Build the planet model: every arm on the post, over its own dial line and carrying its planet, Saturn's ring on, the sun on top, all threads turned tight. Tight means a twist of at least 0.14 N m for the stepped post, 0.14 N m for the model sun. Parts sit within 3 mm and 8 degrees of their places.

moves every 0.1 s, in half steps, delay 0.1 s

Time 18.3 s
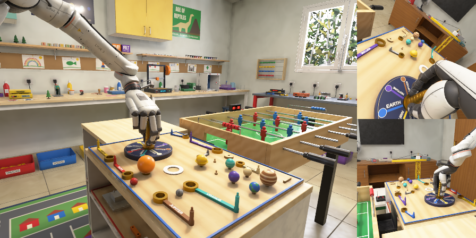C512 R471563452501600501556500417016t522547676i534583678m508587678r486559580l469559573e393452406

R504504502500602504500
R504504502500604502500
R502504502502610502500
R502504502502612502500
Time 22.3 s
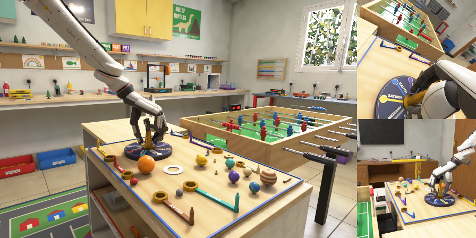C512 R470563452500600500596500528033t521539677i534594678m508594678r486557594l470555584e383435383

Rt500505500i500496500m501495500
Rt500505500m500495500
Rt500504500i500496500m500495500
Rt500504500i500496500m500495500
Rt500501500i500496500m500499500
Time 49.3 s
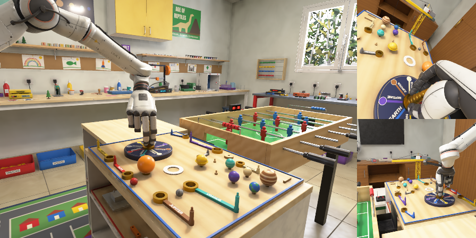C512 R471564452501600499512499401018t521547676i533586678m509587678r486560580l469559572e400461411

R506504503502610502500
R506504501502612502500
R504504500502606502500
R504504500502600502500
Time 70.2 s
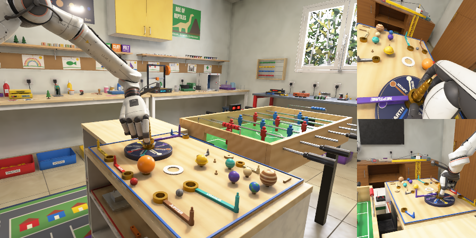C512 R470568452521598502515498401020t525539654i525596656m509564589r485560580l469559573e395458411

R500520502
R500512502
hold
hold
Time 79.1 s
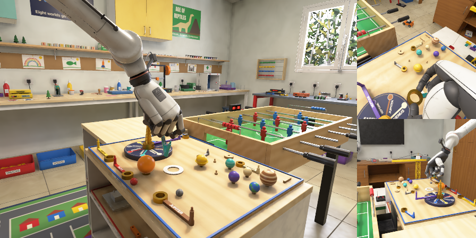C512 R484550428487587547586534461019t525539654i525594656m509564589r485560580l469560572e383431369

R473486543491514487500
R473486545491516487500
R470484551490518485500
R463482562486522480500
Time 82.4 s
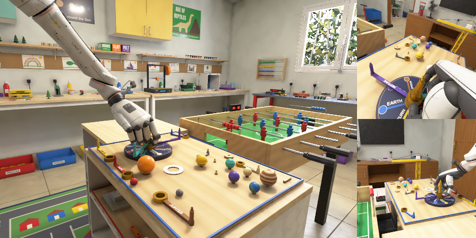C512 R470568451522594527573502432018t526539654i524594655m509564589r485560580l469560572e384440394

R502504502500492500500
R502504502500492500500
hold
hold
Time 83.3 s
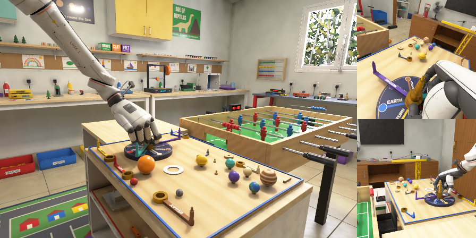C512 R470568451520594528577502436020t526538655i524595655m509564589r485560580l469560572e384439393

Rt500498500i500502500
Rt499496501i499503500
Rt499497500
Rm500499505r500499502l501498503
Rt499500499i500501500m500498510r500499505l500498504
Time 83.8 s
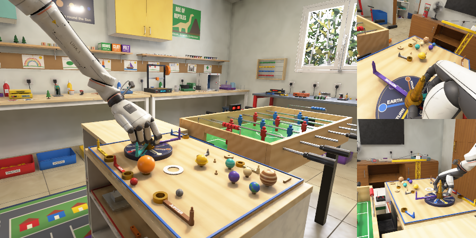C512 R470569451520594528577502436026t526533655i524598656m509564589r485560580l469560572e384439393

R500500504t499500500m500498510r501496507l501497508
R502488504t499500500m500500509r500498508l500499505
R502468504t499500500m500500506r500499506l500500504
R502438502i500501501r500501505l501500502
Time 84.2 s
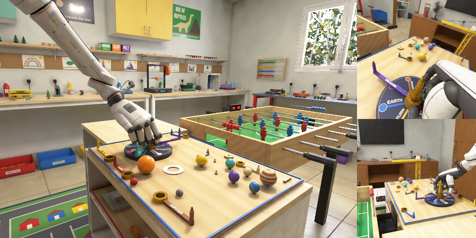C512 R470567451520594528577502436026t524533655i524599656m509561601r486557588l469556580e383439392

R498418500500496502500m500500502r500500503l501500502
R492416495499480506500r500500503l501500502
R487428489501464510500l500500502
R484456484500454514500l500499502
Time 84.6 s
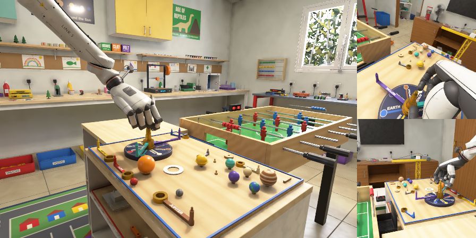C512 R469551451517594529581504441026t524533654i524600657m509562605r486557593l469557582e377433383

R482482484500450514500
R483498486501452512500l501499501
R485502488499458510500
R487504491499464510500
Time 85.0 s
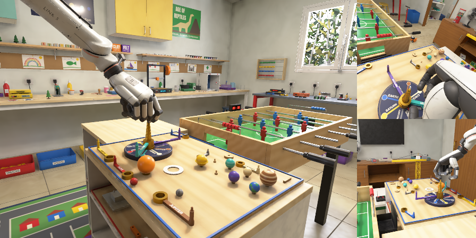C512 R464545447497595532595512473026t524533654i524600657m509562605r486557594l469555585e371428371

R489506493499468510500
R491506493497470508500
R489506493497470508500
R487506493497468508500
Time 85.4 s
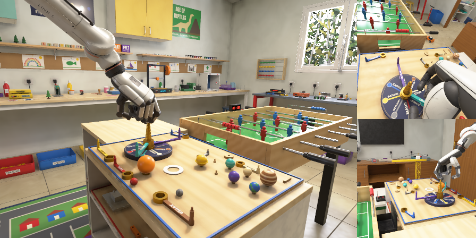C512 R461545444483595528598518497026t524533654i524600657m509562605r486557594l470555585e370428368

R489506493497468508500
R487506494495464508500
R485506494495462510500
R481508492495456508500
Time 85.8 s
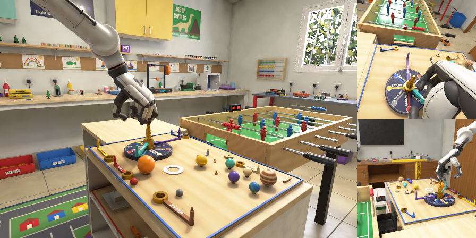C512 R457546441472594519595524521026t524533654i524600657m509562605r486557594l470555585e372428367

R479508490493450505500
R473508489494446503500
R471508489494444499500
R469508487499444494500
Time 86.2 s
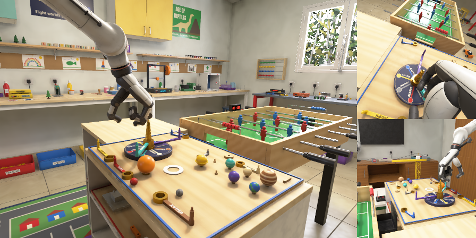C512 R452547438465594503581529552026t524533654i524600657m509562605r486557594l470555585e375429368

R470506485505446490500
R474506483511454487500
R475508485515460488500
R477510485515462488500
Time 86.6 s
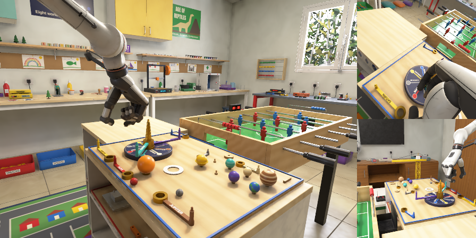C512 R446548434474596493556521580026t524533654i524600657m509562605r486557594l470555585e372428366

R479516486515464490500
R481530488517466492500
R483546488515470494500
R489574491511478495500
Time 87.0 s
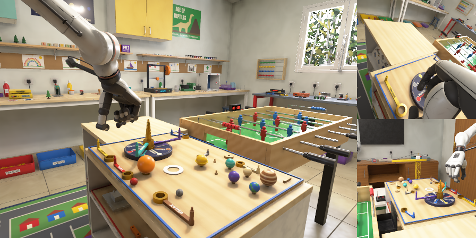C512 R442551431484599499533506594026t524533654i524600657m509562605r486557594l470555585e371427363

R492592497506488499500
R498586500
R500564500
R498534500
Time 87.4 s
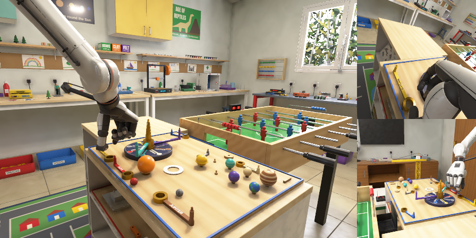C512 R440567430486599503522501597026t524533654i524600657m509562605r486557594l470555585e382431367

R498514502
hold
hold
R502510502
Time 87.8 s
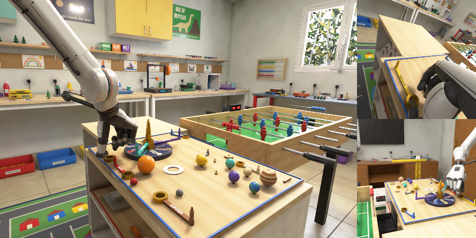C512 R440571429486599503523500597026t524533654i524600657m509562605r486557594l470555585e385432369

R502518502
R500522502500498500500
R500518502
R502514502
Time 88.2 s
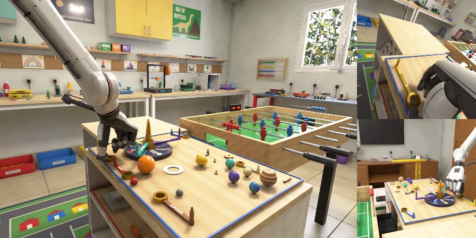C512 R440574429486599503522501598026t524533654i524600657m509562605r486557594l470555585e387433369

R502514504
R501512510
R502506514
hold
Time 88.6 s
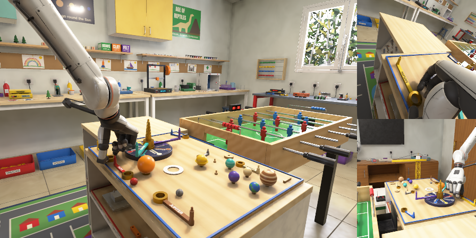C512 R440577430486599503522500598026t524533654i524600657m509562605r486557594l470555585e389434370

R502502504
hold
hold
R500508502
R500514502
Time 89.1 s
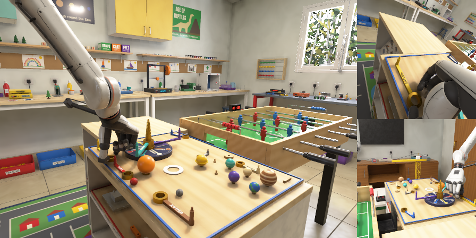C512 R440577431486599503522500598026t524533654i524600657m509562605r486557594l470555585e389434371

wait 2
Rt499500501
hold
Rt500504501i500497500
Rt500506501i500495500
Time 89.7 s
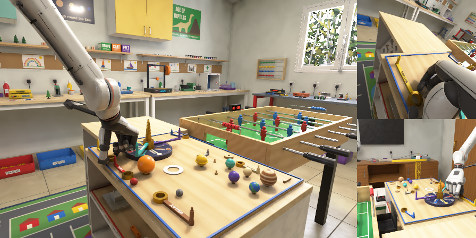C512 R440578431486599503522501598026t524533654i524600657m509562605r486557594l470555585e390434371

Rt500501500i501495500
R500506504i501495500
Ri501495500
Rt500500501i500499499
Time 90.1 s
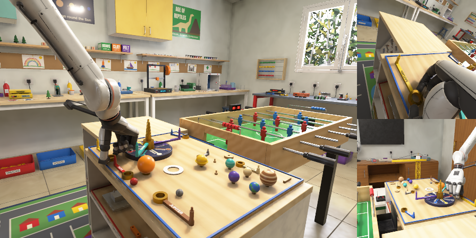C512 R440578431486599503522501598021t524536654i524594657m509562605r486557594l470555585e390434371

Rt501508499i501493497m500500498r500500498l500501498
Rt501516495i502486493m500499495r500500496l501500496
R500502502t502522492i503481491r500500496l501501496
R500490502t502520493m500500495r500500496l501501496
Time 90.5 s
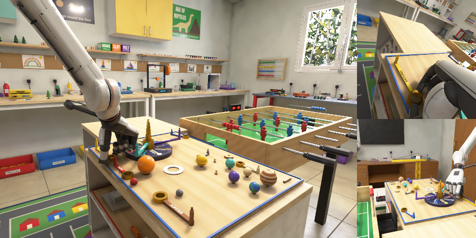C512 R440578431486599503522501598017t524538654i525592655m509561602r486557591l470556582e390434371

R502470502t503521493i504480491m500500495r500500496l501501496
R502438502t503517495i503484494r500500496
R504414504t503516495i503485494m500500496r500501496l500501497
R516402516500500500500t503518493i503483492m500500496r500501496l500501497
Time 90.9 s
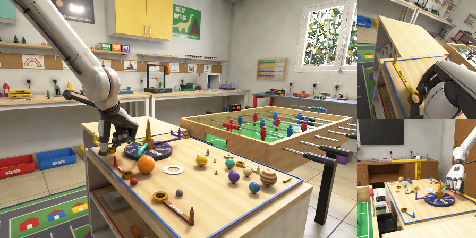C512 R440568431486599503522500598016t523539654i525592656m509561596r486557586l470557577e384432369

R537400528t503520492i503481491m500500496r499501496l500501497
R560416541t503521491i503480490m500501496r499501496l500501497
R573440548t503521492
R569464548m500502498r500502498l500501498
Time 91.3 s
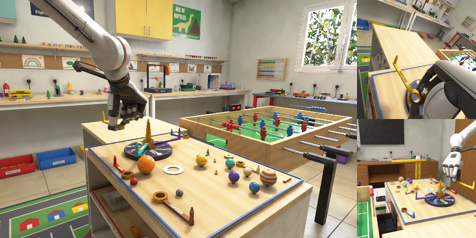C512 R450548437487599503522500598016t523539654i524592656m509562591r486558581l469559573e378429366

R558478543500502502500
R563480547500502500500
R571480550i504480491m500501499r499502499
R562490541
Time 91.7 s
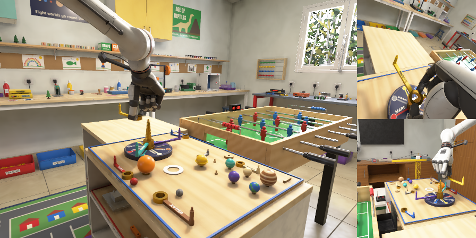C512 R464543446486599502522501597017t523539654i524592656m509563589r486560580l469559572e387433371

R541502529
R520504516
hold
hold
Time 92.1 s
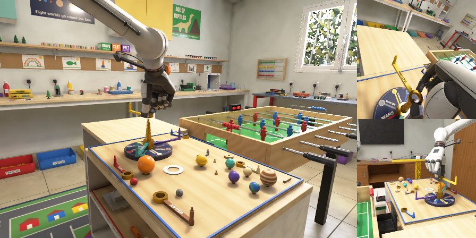C512 R472542451486599502523501597017t523539654i525592656m509564589r485561579l469559572e395438376

hold
R502512504498514502500
R504524504496524504500
R502544504498518502500
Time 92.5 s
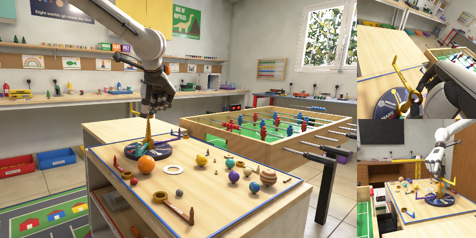C512 R472543451485599502529502596017t523539654i525592657m509564588r485561579l469559572e394437375

R500560504
R500566502
R500564502
R500552502
